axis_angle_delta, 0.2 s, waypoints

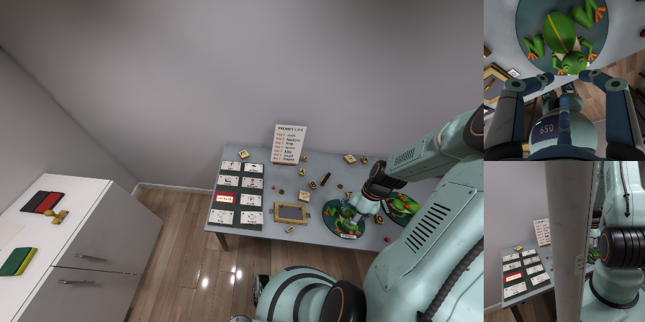R 308 -198 104, -20 1 -98, -84 -51 17, 43, tips 0 -27 147, 30 17 147, -24 14 146. Base. Camera 42 218 768, 61 7 -79, 11 -99 0

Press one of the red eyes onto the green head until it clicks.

position: 2.9 5.6 2.1; rotation: 0.02 -0.24 0.97 8.8; gripper: 3.8; thumb: 0.0 0.1 0.0; index: -0.7 -0.4 0.0; middle: 0.1 0.0 0.0
base: 0.0 0.0 0.0
